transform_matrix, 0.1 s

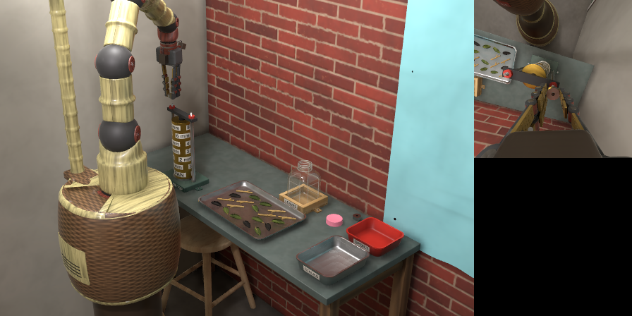R 473 309 1126, 1 1 -100, -27 96 0, 27. Base. Camera -989 -1632 2046, 61 65 -45, 73 -68 0
matrix: -0.963 -0.268 0.011 0.473 -0.268 0.964 0.006 0.309 -0.012 0.003 -1.000 1.126; gripper: 0.027
base: 0.000 0.000 0.000

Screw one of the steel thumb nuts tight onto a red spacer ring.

matrix: -0.962 -0.272 0.002 0.474 -0.272 0.962 0.004 0.310 -0.003 0.004 -1.000 1.114; gripper: 0.018
